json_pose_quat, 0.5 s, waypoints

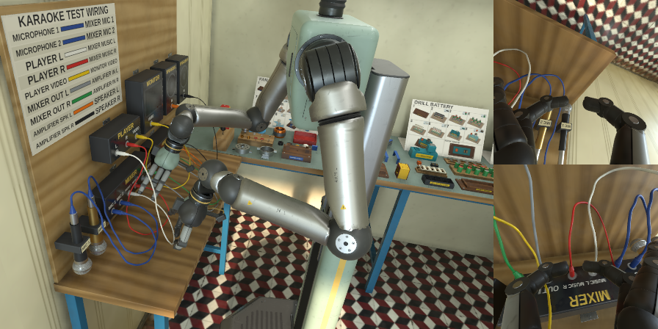R 528 -48 147, 36 11 -93, 5 99 14, 18, tips 0 -19 129, 23 102 129, 0 17 130, -23 103 129. L 398 228 151, 39 8 -92, -21 98 0, 19, tips 0 19 129, 23 -102 129, 0 -18 131, -23 -102 129. Base. Camera 228 974 821, 0 -88 -48, -99 -5 9
{"right": {"position": [0.528, -0.048, 0.147], "rotation": [0.178, 0.039, 0.981, 0.065], "gripper": 0.018, "thumb": [0.000, -0.019, 0.129], "index": [0.023, 0.102, 0.129], "middle": [0.000, 0.017, 0.130], "ring": [-0.023, 0.103, 0.129]}, "left": {"position": [0.398, 0.228, 0.151], "rotation": [0.204, -0.102, 0.973, 0.022], "gripper": 0.019, "thumb": [0.000, 0.019, 0.129], "index": [0.023, -0.102, 0.129], "middle": [0.000, -0.018, 0.131], "ring": [-0.023, -0.102, 0.129]}, "base": [0.000, 0.000, 0.000]}

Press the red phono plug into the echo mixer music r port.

{"right": {"position": [0.565, -0.053, 0.147], "rotation": [0.180, 0.039, 0.981, 0.066]}, "left": {"index": [0.023, -0.102, 0.130], "ring": [-0.023, -0.103, 0.129]}}
